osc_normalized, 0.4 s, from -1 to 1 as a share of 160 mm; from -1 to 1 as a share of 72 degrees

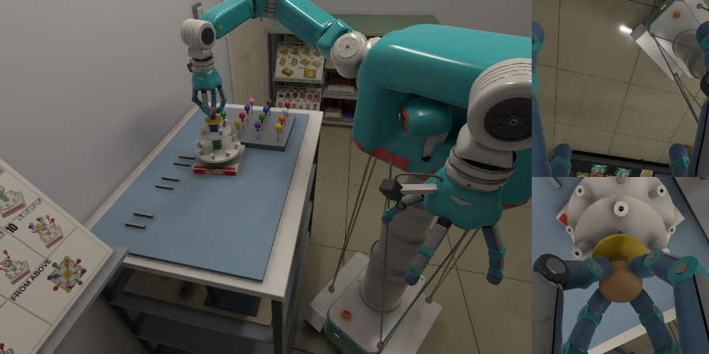R 330 -558 1059, 0 0 -100, -62 78 0, 23, tips 0 -18 122, 19 0 122, 0 18 122, -18 0 122. L 429 128 1125, 0 0 -100, 0 -100 0, 126, tips 0 73 123, 73 0 123, 0 -73 123, -73 0 123. Base. Camera 771 155 1473, -52 -57 -64, -72 70 -4

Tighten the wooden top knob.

[0.002, -0.001, -0.001, 0.002, 0.000, -0.654, 0.86, 0.000, 0.000, 0.000, 0.000, 0.000, 0.000, 0.000, 0.000, 0.000, 0.000, 0.000, 0.000, 0.000, 0.000, 0.000, 0.000, 0.000, 0.000, -1.00, 0.000, 0.000, 0.000, 0.000, 0.000, 0.000, 0.000, 0.000, 0.000, 0.000, 0.000, 0.000, 0.000, 0.000, 0.000]
